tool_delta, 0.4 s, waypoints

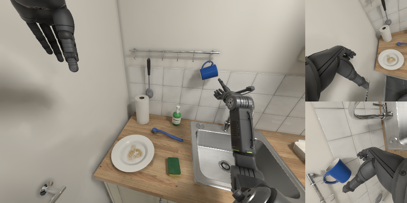R 385 251 618, -21 -40 89, 43 78 45, 81, tips 13 -14 101, 17 92 102, 3 93 104, -11 94 100, -24 92 83. L -156 43 233, 0 100 0, 52 0 -85, 81, tips 13 10 103, 18 -89 104, 3 -90 105, -11 -90 102, -24 -88 86. Camera 663, 0 50 86, 100 0 0

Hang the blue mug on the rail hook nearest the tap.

R498495490500500500500t500500500i500500500m500500500r500500500l500499501 L500499500500500500500
